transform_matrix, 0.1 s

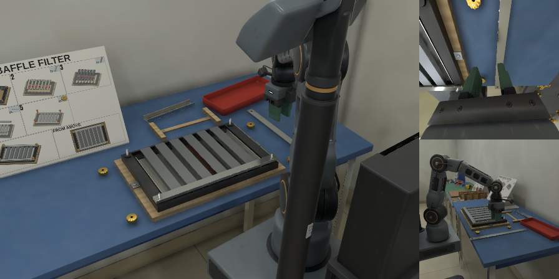R 378 -213 87, 0 0 -100, 8 -100 0, 33. Base. Camera -434 637 766, 67 -49 -56, -58 -81 1
matrix: 0.997 0.077 -0.005 0.378 0.077 -0.997 -0.001 -0.213 -0.005 0.001 -1.000 0.087; gripper: 0.033
base: 0.000 0.000 0.000

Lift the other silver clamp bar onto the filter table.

matrix: 0.939 0.345 -0.004 0.362 0.345 -0.939 0.003 -0.157 -0.002 -0.004 -1.000 0.089
